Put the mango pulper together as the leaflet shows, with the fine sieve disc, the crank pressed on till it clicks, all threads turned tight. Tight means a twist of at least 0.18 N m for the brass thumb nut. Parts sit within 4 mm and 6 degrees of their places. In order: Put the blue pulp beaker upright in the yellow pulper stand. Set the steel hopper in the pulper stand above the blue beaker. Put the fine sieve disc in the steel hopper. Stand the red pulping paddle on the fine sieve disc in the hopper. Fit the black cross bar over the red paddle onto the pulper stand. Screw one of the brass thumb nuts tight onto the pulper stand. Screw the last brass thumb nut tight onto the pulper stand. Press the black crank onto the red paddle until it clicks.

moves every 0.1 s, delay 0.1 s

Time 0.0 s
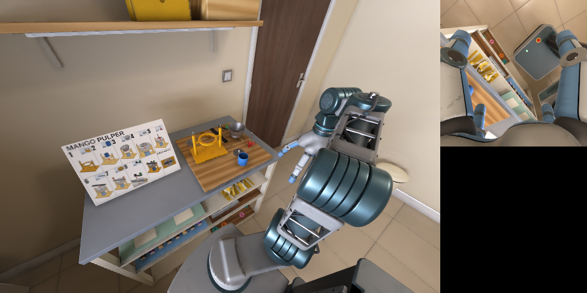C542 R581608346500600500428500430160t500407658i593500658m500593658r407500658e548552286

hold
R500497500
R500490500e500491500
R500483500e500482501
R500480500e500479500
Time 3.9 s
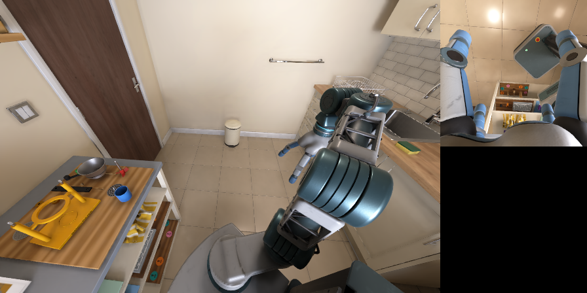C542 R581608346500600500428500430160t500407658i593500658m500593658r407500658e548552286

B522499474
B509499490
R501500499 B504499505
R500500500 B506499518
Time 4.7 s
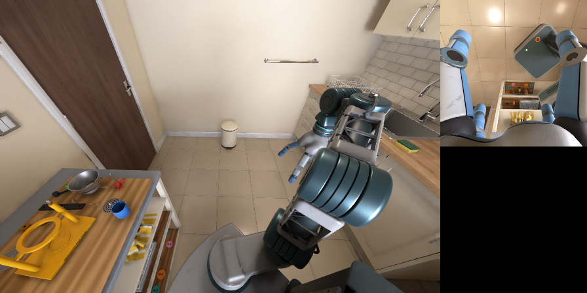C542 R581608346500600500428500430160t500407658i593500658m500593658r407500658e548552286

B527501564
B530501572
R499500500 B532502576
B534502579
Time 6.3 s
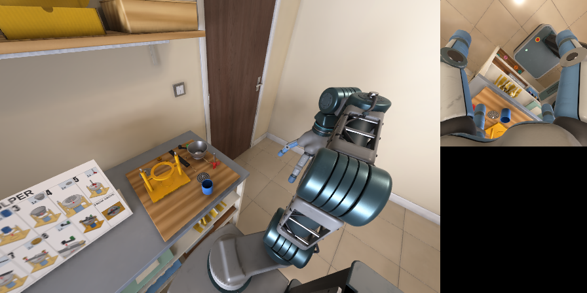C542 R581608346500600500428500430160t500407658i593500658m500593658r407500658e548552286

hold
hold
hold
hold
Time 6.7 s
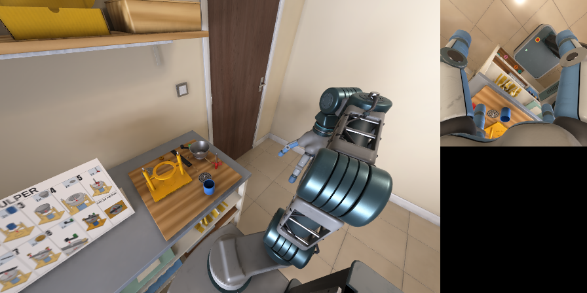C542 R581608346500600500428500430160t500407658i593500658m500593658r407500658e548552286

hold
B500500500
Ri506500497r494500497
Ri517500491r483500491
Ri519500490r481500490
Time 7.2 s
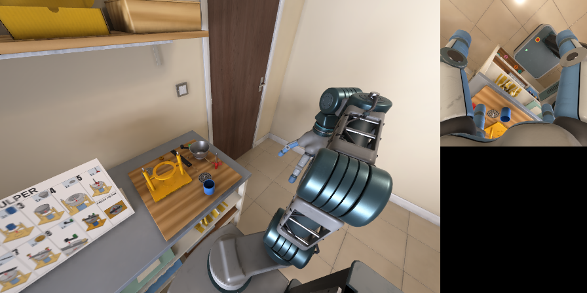C542 R581608346500600500428500430160t500407658i596500656m500593658r404500656e548552286

Ri521500487r479500487
Ri517500488r483500488
Ri512500491r488500491
hold
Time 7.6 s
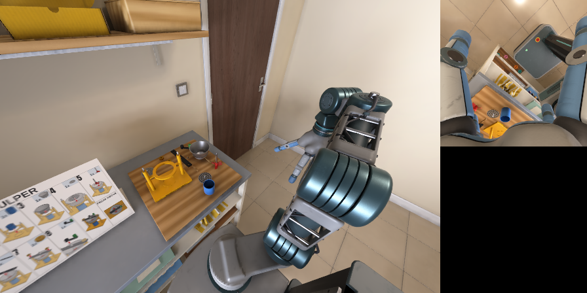C542 R581608346500600500428500430160t500407658i618500644m500593658r382500644e548552286

hold
R489504501501500501500t500507500m500493500
R476509502502500502500t500512500i501500499m500488500r499500499e492501486
R461515503503500503500t500511500m500489500e489502480
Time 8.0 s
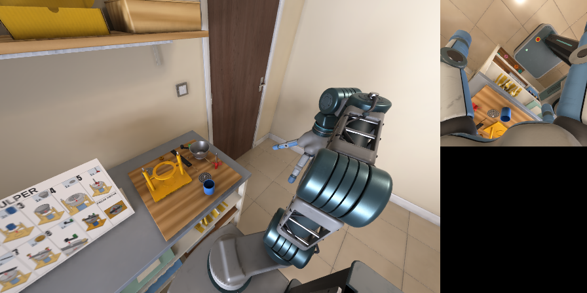C542 R578610346499600501428500430159t500411658i624500639m500589658r377500639e546552284

R451520502504500504500t500511499m500490499e489504478
R444523504505500505500t500511500m500489500
R441524504505500505500t500511500m500489500
R439524504505500505500t500512500m500489500
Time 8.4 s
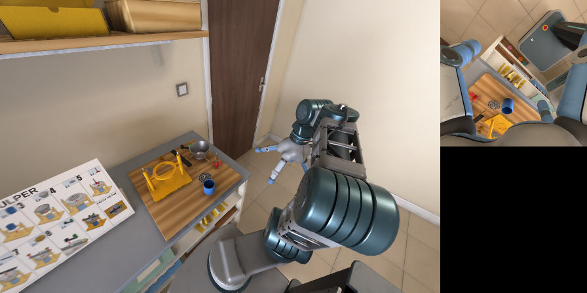C542 R556618348494600507428500431130t500426658i624500638m500575658r376500638e542555274

R439524504505500506500t500511500m500489500
R439524505506500506500t500512500m500489500e515509490
R439524505506500506500t500512500m500489500e522509496
R439524504505500506500t500512500m500489500e528507507
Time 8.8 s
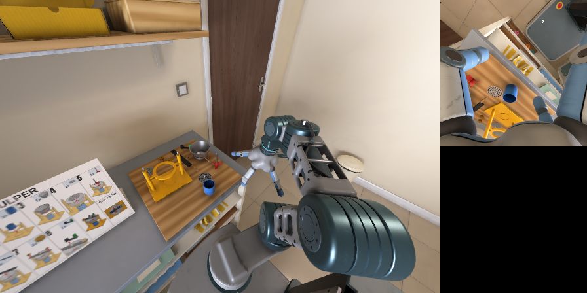C542 R533627350488598514428501431106t500439658i624500638m500564658r376500638e545558270

R438524504505500506500t500511500m500488500e534500523
R440523504505499506500t500505500m500489500e529491535
R445521504505499506500t500503500m500495500e513487539
R455517503504500505500e500488533
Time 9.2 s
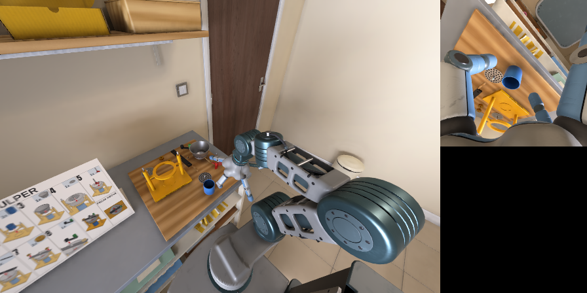C542 R507637352480596521428500430080t500452658i624500638m500551658r376500638e558558279

R466512502503500504500t500507498i499500501m500492498r501500501e494491524
R481506501t500501500i500500499m500498500r500500499e495495512
R493502500501500501500i500500499m500499500r500500499e498498503
Ri501500499r499500499
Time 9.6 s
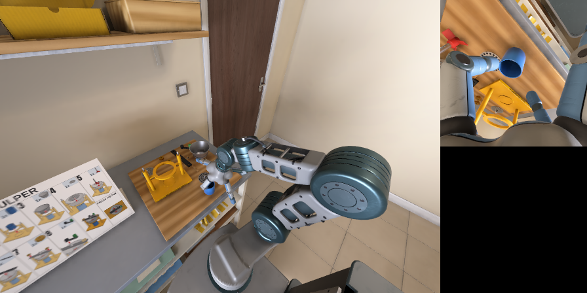C542 R493643353476594524428500430070t500456657i623500639m500545657r377500639e557554290

hold
R499501501
R496510504
R492520507e482494514
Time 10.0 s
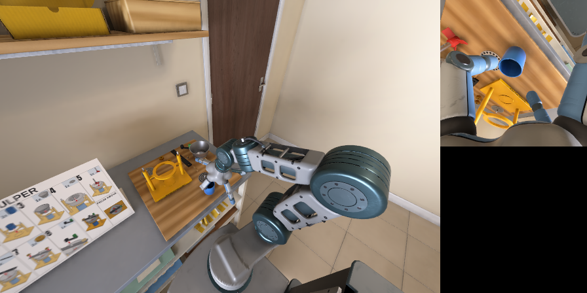C542 R493643353476594525428500430073t500454658i625500637m500546658r375500637e556554290

R489530511e473493521
R489535510e470496524
R493531507e476499519
R498522503e485501510
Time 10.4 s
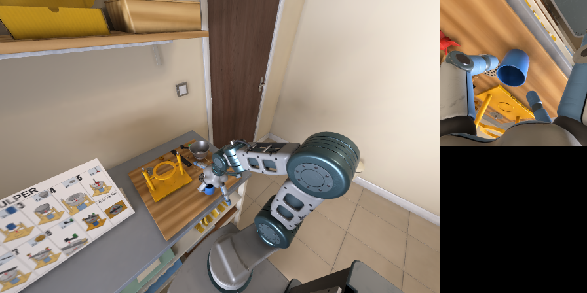C542 R489655357476594524428500430073t500454658i625500638m500546658r375500638e546552299

R500510500
hold
R500500500
hold
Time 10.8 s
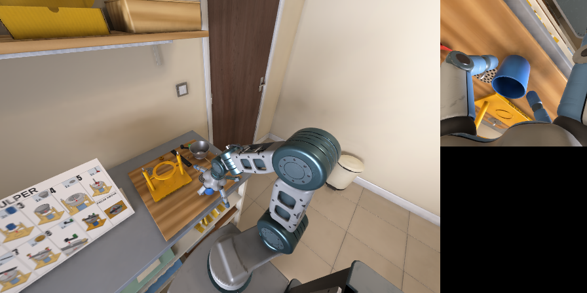C542 R488660357476594525428500430073t500454658i625500638m500546658r375500638e542552301

Rt500505500m500495500
hold
Rt500505500m500495500
Rt500505500m500495500
Rt500505500m500495500
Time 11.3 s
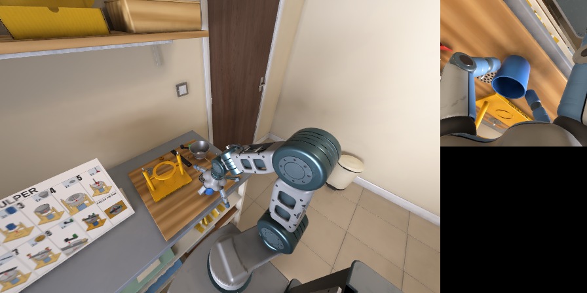C542 R488660357476594525428500430063t500459658i625500638m500541657r375500638e542552301

Rt500505500m500495500
Rt500506500m500495500
Rt500506500m500495500
Rt500502499i499500501m500496499r501500501
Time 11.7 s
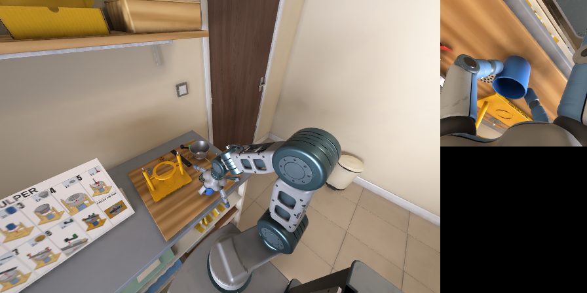C542 R488660357476594525428500430053t500465658i625500638m500537658r375500638e542552301

Rt500504498i494500505m500491497r506500505
Ri493500506r507500506
Rt500506498i493500506m500490497r507500506
R499499500i493500505r507500505
R496493499i493500505r507500505
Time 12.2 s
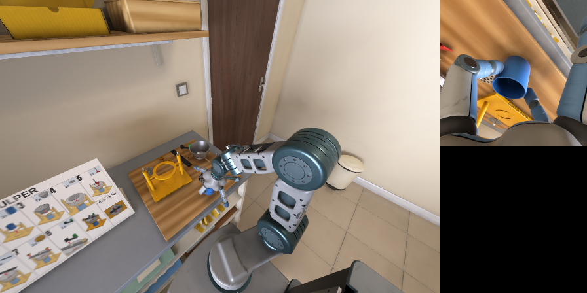C542 R488661357476594525428500430052t500465657i618500644m500536657r382500644e542552301

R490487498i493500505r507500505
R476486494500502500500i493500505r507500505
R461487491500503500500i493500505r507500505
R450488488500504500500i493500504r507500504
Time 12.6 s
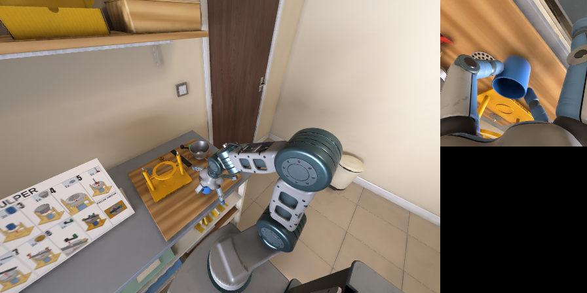C542 R483656356476594525427500431052t500465657i610500649m500536657r390500649e542552301

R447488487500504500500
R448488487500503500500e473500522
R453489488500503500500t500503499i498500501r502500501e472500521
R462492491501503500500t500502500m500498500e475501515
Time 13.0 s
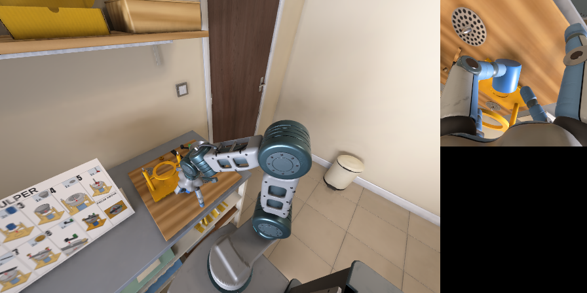C542 R461651351478594526424500435039t500470656i603500653m500528655r397500653e532553310

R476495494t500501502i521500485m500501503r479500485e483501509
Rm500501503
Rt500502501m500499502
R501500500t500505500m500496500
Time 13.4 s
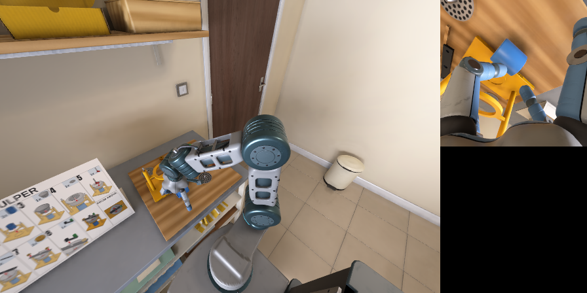C542 R450649348479594528422501438037t500472657i617500644m500528657r383500644e525553314

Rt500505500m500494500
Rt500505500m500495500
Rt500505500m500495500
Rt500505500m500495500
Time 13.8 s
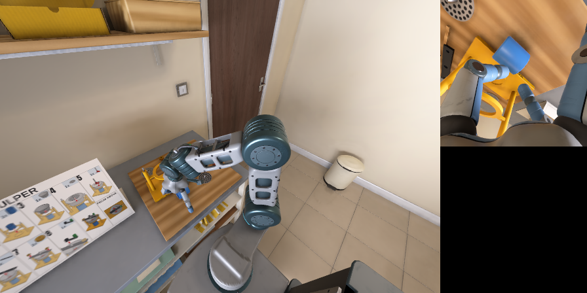C542 R450649348478594528422500437027t500477657i624500638m500523658r376500638e525553314

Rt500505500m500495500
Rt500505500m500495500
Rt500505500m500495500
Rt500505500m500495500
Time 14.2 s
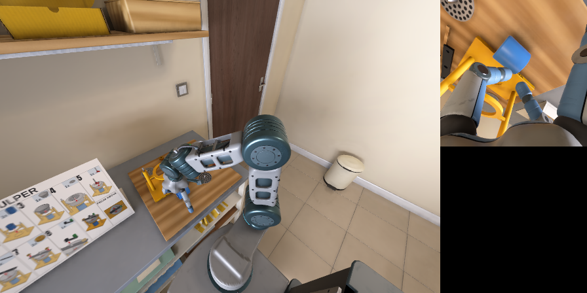C542 R450649348478594528422500437013t500484658i624500638m500517658r376500638e525553314

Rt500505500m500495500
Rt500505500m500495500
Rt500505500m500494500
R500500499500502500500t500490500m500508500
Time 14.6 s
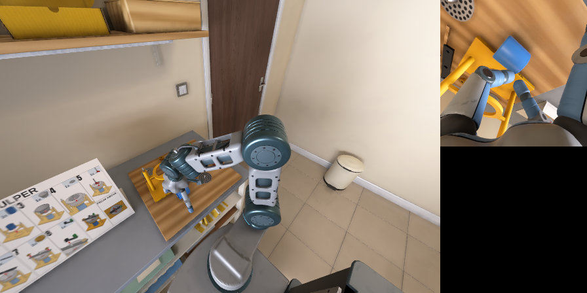C542 R450649348478594528422500437003t500490658i624500638m500512658r376500638e525553314

R501499497498507501500t500477500m500522500
R502499495496514503500t500473499m500533499
R502499493495522505500t500475500e501499502
R502499491494528506500t500485500e501499503
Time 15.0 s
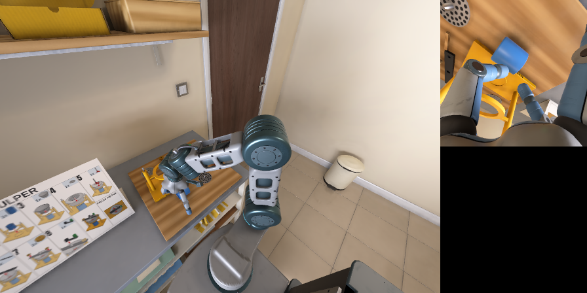C542 R451648347479594527416497446038t500471658i624500638m500528658r376500638e525553313

R501499491494532508500e501499503
R502498492495533509500e502499504
R501498493496533510500e501499503
R500499494497534510500e498499504
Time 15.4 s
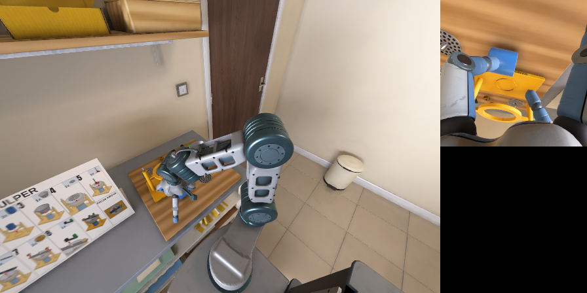C542 R452648343481594529402483489068t500456658i624500638m500543657r376500638e526552315

R500499494498534511500e495499504
R499499496500533511500e493500504
R499500496502532510500e488501502
R499499496502529509500e485501500
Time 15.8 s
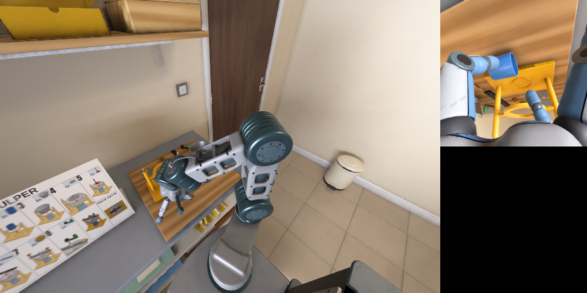C542 R452647341482591537416467543068t500456658i624500638m500544657r376500638e523552317

R499499497502523507500e485500500
R499500499502516504500
R499501500501508502500
hold
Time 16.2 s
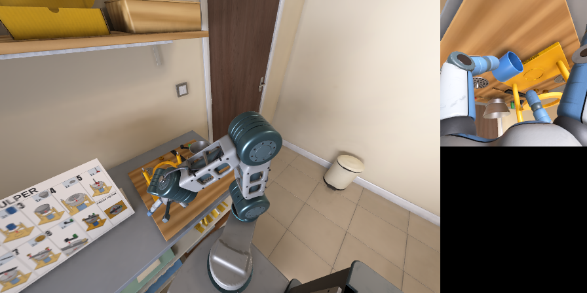C542 R451647340487589544435459564068t500456658i624500638m500544657r376500638e518552316

hold
R499508504
R498517509
R497523512
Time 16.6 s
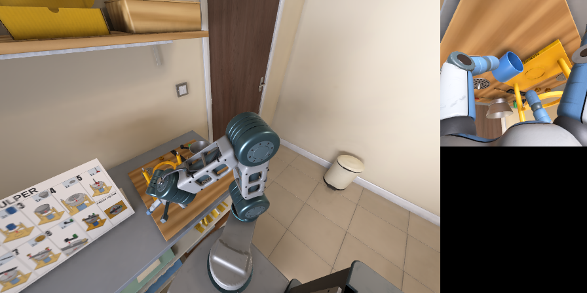C542 R451648341487589544437458565068t500456658i624500638m500544657r376500638e517552316

R497525512500499499500
R497525512
R496523512
R497517509
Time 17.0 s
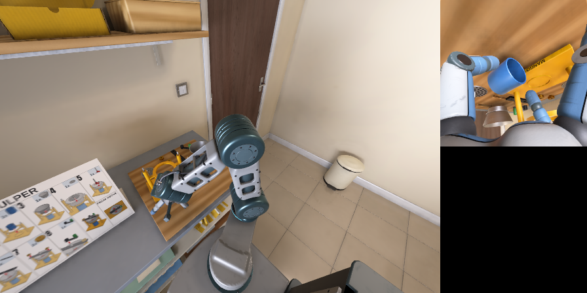C542 R450659346488589545436459565068t500456658i624500638m500544657r376500638e509554316

R499511506
R500505503
hold
hold
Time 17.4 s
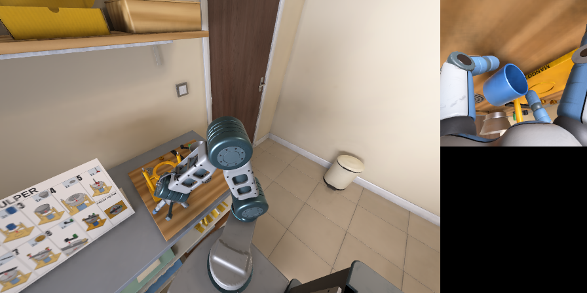C542 R449664349488589544436459564068t500456658i624500638m500544657r376500638e505555316

hold
R500501500t500505500m500496501
R499501500
R499500500500501500500t500505500m500496500
R500499499499501500500t500505500m500495500
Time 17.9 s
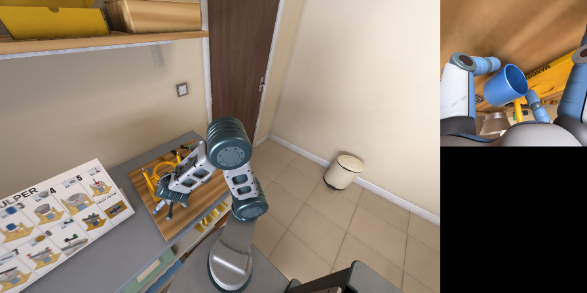C542 R449665349488589544436459564062t500460658i624500638m500541658r376500638e505555316

R502496497495500500500t500505500m500494500
R505492495492500499500t500505500
R506489494489500498500t500502499m500497499
R506488492487500497500t500502499i497500503m500496498r503500503
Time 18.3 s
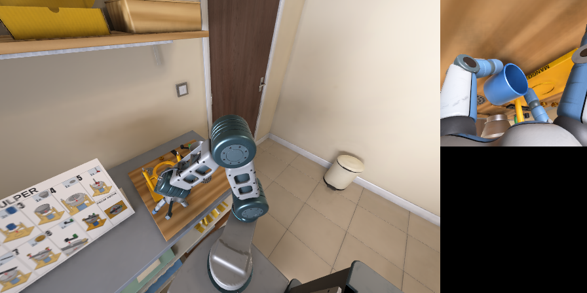C542 R450662347489592537436465568054t500464658i624500638m500538658r376500638e510554317

R507487493486500496500i495500504r505500504
R506486493486499496500m500497499
R506486493486500496500i497500503r503500503
R506487494486500496500i497500503r503500503
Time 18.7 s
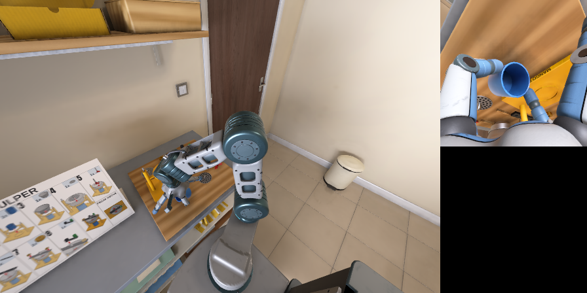C542 R453657344493598520434480572054t500464658i620500642m500537657r380500642e515553319

R506488496486500498500
R505490498487500501500i499500500r501500500
R506493499488500505500i502500498r498500498
R506496500488500508500
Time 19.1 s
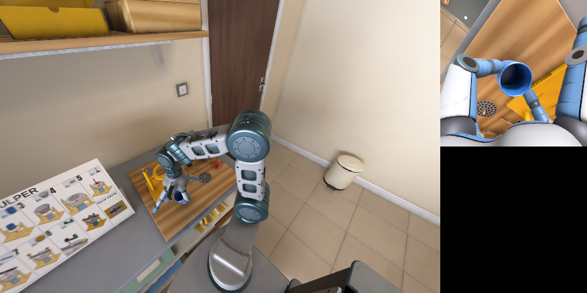C542 R455652341495600500434497575054t500464658i617500644m500537657r383500644e518553320

R506499501489500509500
R505502502490500510500
R504509502492500509500
R504515502493500508500
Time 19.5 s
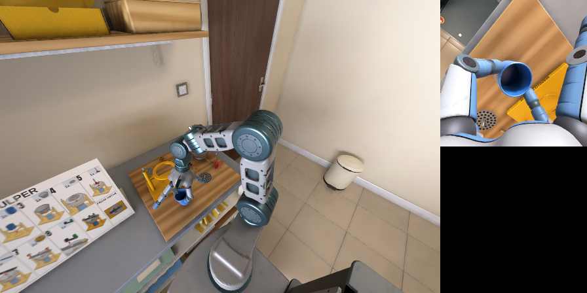C542 R457652341483597485433500575054t500464658i619500642m500537657r381500642e523553321

R502516501
R501513500
R500508500500500500500
hold
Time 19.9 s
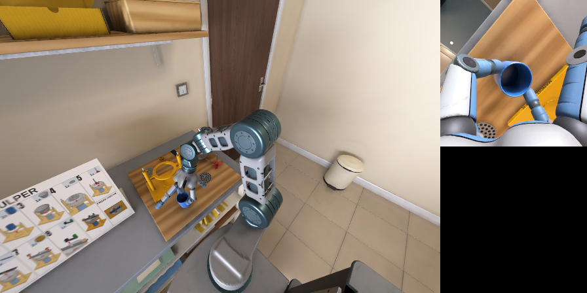C542 R458658341476595478433500575054t500464658i620500642m500537657r380500642e522554324

hold
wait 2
Rt500501500m500499500
Rt500499500m500501500
Rt500496500m500503500
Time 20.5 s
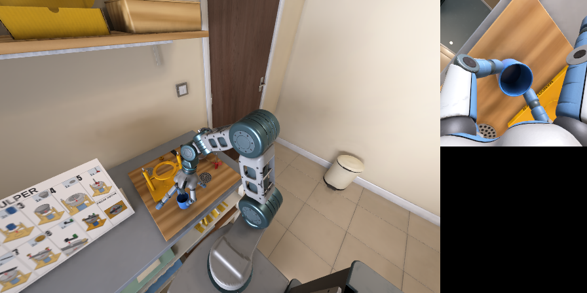C542 R458658341476595478433500575054t500464658i620500642m500537658r380500642e521554324

Rt500494500m500506500
Rt500491500i502500498m500507500r498500498
Rt500494500i503500497r497500497
Ri504500497r496500497
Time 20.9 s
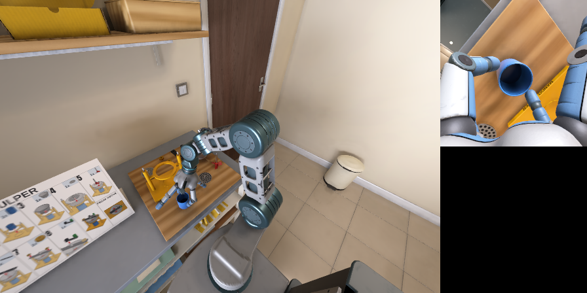C542 R458658341476595478433500575068t500456658i620500641m500543658r380500642e521554324

hold
Rr498500498
Ri501500499
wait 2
R500490500t500499500m500501500
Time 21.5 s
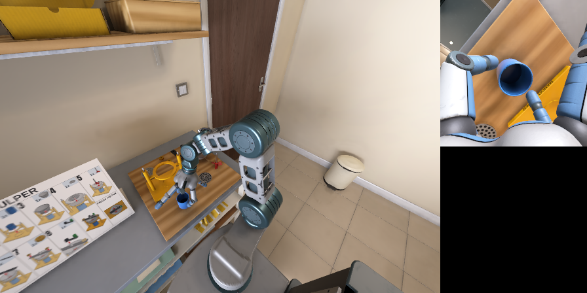C542 R458658341476595478433500575072t500455658i624500638m500545658r376500638e521554324

R500481499501499499500
R498481497505496495500
R496487495509493491500
R494490493511492489500
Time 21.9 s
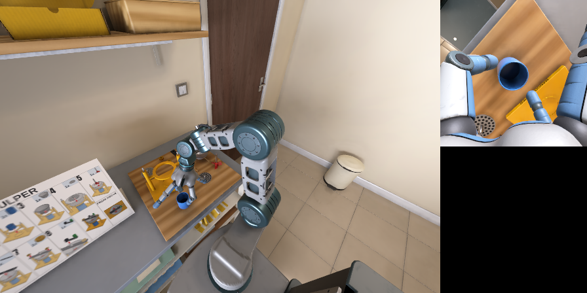C542 R458652341481597482431500572073t500454658i624500638m500546658r376500638e523553322

R494490491512492488500
R494490491513492488500
R493491490514491488500
R493492490514491489500
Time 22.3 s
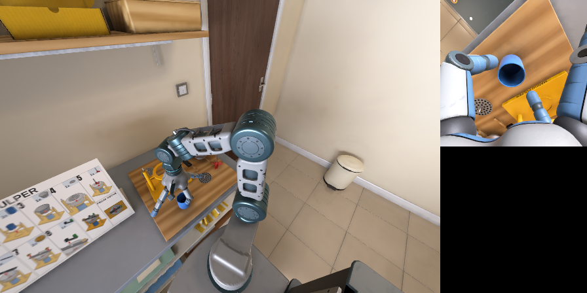C542 R456648338499600499422500563073t500454658i624500638m500546658r376500638e520553320

R493493490514491490500
R494493490514491490500
R495494491514492491500
R495495492512494493500
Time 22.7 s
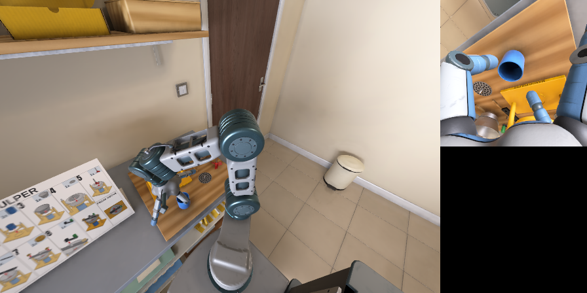C542 R454644334512597520415500552073t500454658i624500638m500546658r376500638e512552320

R497497494509496495500
hold
R500500500501499499500
hold
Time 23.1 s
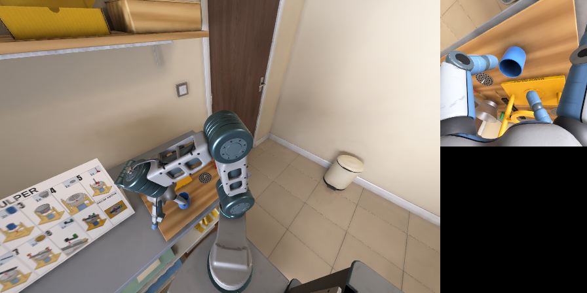C542 R453643333516594531412500548073t500454658i624500638m500546658r376500638e504553319

hold
R502510504
R505521509
R507530513
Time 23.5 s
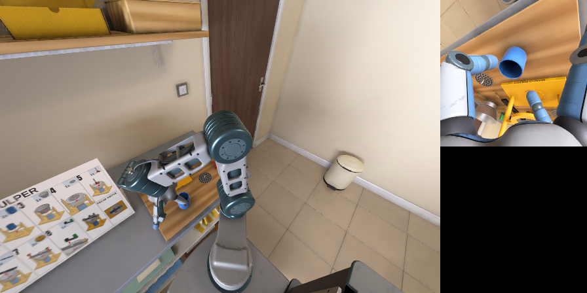C542 R453646334517594531412500548073t500454658i624500638m500546658r376500638e504553319

R506534513500499500500
R504529509
R502520503
R501510500
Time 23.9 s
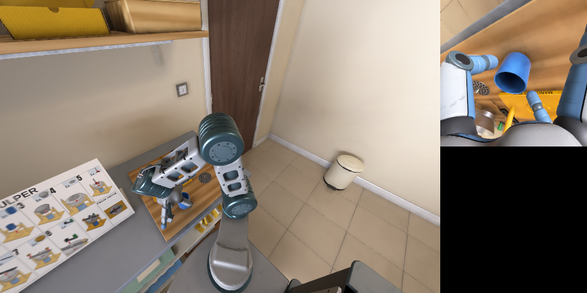C542 R455659338517594531412501547073t500454658i624500638m500546658r376500638e500554318

hold
R500500500e503503498
Re502503498
hold
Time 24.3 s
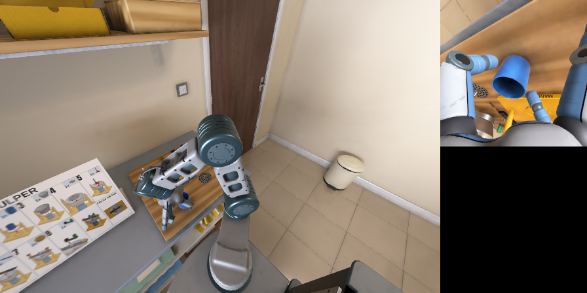C542 R456660338517594531412500547073t500454658i624500638m500546658r376500638e499554318

Rt500505500m500495500
hold
Rt500505500m500495500
Rt500505500m500495500
